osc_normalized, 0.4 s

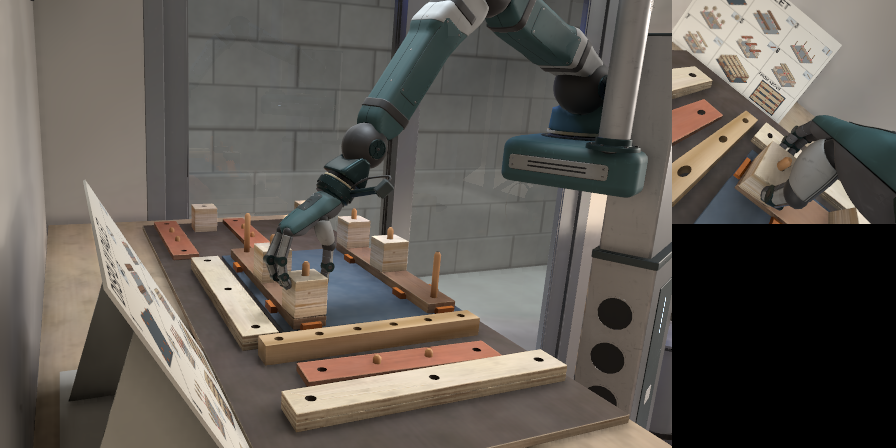R 255 625 95, -10 5 -99, 46 89 0, 50, tips 14 13 124, 24 77 125, 6 78 125. Base. Camera -357 1334 414, 60 -77 -24, -78 -62 5

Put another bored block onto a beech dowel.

[0.002, 0.002, -0.005, 0.000, 0.000, 0.000, -0.10, -0.014, -0.108, 0.012, 0.004, 0.064, 0.006, 0.001, 0.061, 0.010, 0.000, 0.000, 0.000]
